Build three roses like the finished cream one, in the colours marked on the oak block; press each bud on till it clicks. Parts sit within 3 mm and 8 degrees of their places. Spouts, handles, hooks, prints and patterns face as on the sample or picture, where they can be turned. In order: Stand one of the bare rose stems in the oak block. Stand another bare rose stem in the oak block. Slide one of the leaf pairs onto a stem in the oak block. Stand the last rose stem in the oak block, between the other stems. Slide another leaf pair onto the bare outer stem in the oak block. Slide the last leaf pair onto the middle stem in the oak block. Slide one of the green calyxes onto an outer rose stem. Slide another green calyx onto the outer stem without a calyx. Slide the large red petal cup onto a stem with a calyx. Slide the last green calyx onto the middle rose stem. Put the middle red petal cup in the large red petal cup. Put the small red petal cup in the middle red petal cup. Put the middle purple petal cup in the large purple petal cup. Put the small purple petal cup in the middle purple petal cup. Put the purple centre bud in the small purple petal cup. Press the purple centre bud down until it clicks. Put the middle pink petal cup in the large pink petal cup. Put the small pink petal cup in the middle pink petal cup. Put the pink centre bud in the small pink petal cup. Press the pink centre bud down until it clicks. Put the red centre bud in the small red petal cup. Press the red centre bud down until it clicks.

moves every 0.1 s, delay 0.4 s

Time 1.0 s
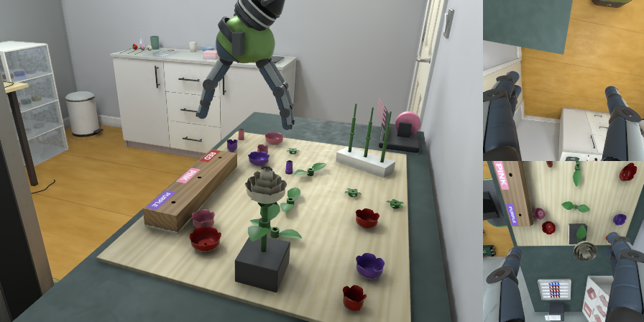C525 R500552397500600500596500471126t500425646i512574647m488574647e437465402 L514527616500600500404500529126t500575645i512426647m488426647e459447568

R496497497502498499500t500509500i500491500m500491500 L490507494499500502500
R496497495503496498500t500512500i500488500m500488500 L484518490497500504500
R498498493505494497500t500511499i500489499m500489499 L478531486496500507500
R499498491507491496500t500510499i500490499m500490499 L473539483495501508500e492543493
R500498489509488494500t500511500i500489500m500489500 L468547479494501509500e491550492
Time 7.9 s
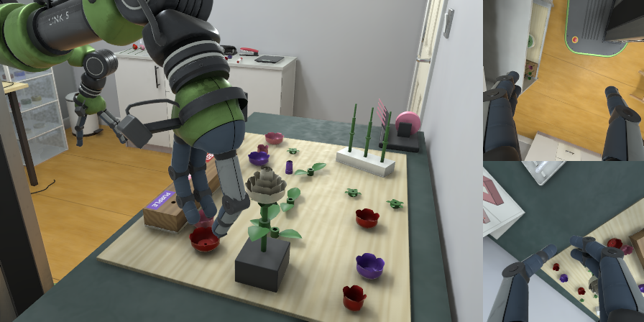C525 R494561339500600501438499579020t500481645i512518647m488518647e408517392 L393612522515599499402515511126t500575645i512426647m488426647e326515531

B523505581
B523505581
B522505580
B522505577
B520504572
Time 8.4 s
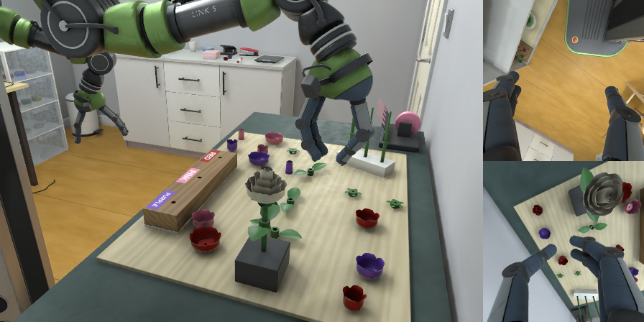C525 R537561386499600501419499558020t500481645i512518647m488518647e439517413 L388612534515599503403515483126t500575645i512426647m488426647e322515523

B519504566
B517503560
B515503553
B513502545
B510502536
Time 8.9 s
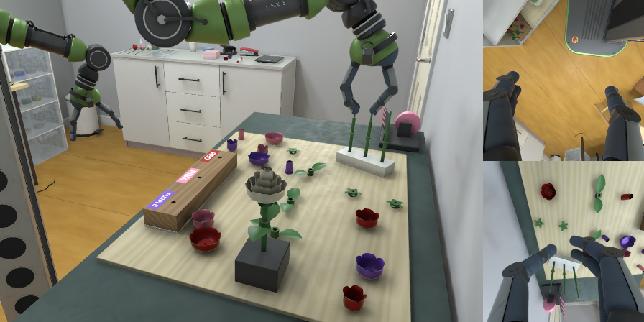C525 R566561445499600500405499532020t500481645i512518647m488518647e464517443 L381613544513599507412515456126t500575645i512426647m488426647e320515514

B507501527
B504501517
hold
hold
hold
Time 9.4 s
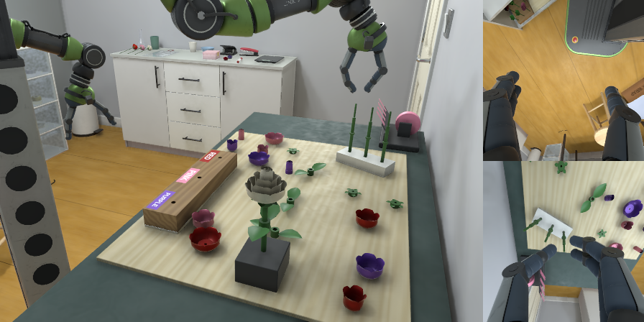C525 R575561487499600500401499514020t500481645i512518647m488518647e475517465 L375613549512599509421515440126t500575645i512426647m488426647e320515509

hold
hold
hold
hold
hold
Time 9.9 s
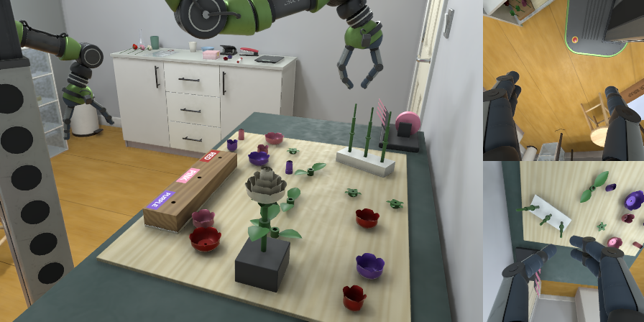C525 R575561493499600500401499511020t500481645i512518647m488518647e476517469 L373612549512599510423515438126t500575645i512426647m488426647e320515508

hold
hold
R500495500
R502493500500500499500
R504502500
